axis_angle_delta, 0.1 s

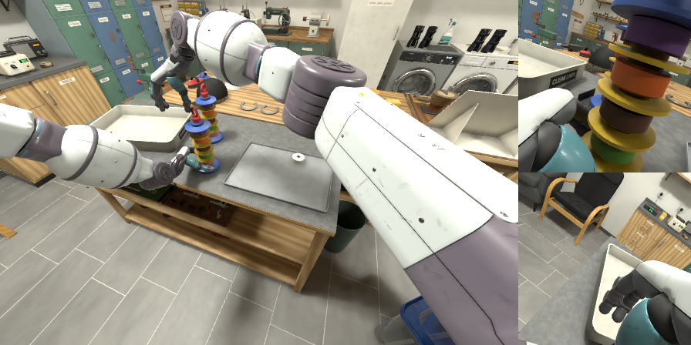R 886 276 281, 1 -2 -100, 30 95 -1, 75, tips 20 11 153, 34 107 155, 9 106 154. L 859 207 35, 39 -67 -63, -90 -41 -12, 85, tips 30 -6 153, 30 -110 155, 10 -114 153. Base. Head -2 45. Camera 204 -3 602, 71 -3 -70, -4 -100 0

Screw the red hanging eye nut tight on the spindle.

right position: 0.9 -0.4 -0.3; rotation: -0.37 0.81 0.45 0.1; gripper: 7.8; thumb: -0.1 -0.4 0.0; index: 0.0 0.0 0.0; middle: 0.0 0.0 0.0
left position: -0.1 -0.1 -1.8; rotation: -0.06 0.99 -0.08 1.6; gripper: 8.4; thumb: -0.9 0.0 0.0; index: 0.0 0.0 0.0; middle: -0.4 0.4 0.1
base: 0.0 0.0 0.0
